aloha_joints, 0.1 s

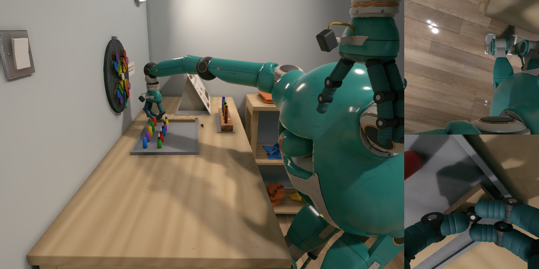R joints -67 139 30 21 -19 78 -172, 468 -706 23, -2 -5 -100, 62 -79 3, 2, tips 0 -11 129, 12 11 130, -12 5 128. L joints 170 105 -82 130 -34 116 -17, 242 285 309, 0 0 -100, 0 -100 0, 126, tips 0 75 145, 12 -74 147, -12 -74 147. Torso joints 359. Base. Camera 580 645 441, -23 -91 -35, -97 25 0
[2.967, 1.838, -1.428, 2.275, -0.600, 2.022, -0.297, 1.00, 0.000, 0.075, 0.145, 0.012, -0.074, 0.147, -0.012, -0.074, 0.147, -1.178, 2.418, 0.529, 0.366, -0.339, 1.357, -2.998, 0.01, 0.000, -0.011, 0.129, 0.012, 0.011, 0.130, -0.012, 0.005, 0.128, 0.359, 0.000, 0.000, 0.000]

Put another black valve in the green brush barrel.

[2.967, 1.837, -1.428, 2.275, -0.600, 2.022, -0.296, 1.00, 0.000, 0.075, 0.145, 0.012, -0.074, 0.147, -0.012, -0.074, 0.147, -1.192, 2.425, 0.532, 0.346, -0.330, 1.370, -3.003, 0.00, 0.000, -0.008, 0.127, 0.012, 0.006, 0.129, -0.012, 0.005, 0.128, 0.359, 0.000, 0.000, 0.000]
